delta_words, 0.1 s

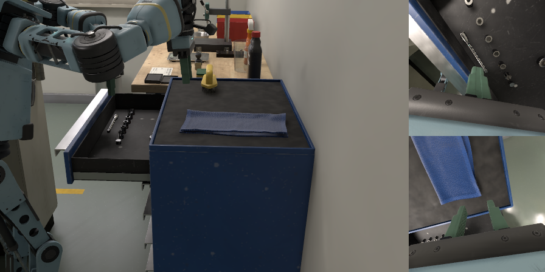R -44 357 1240, 10 99 0, -9 1 -100, 40. L -337 521 1594, 1 100 0, 70 0 -72, 0. Camera 654, 1 40 92, 100 -1 0

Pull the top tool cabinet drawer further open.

R left 25 down 26 away 29 cw 4 L down 37 tipaway 0 open 1
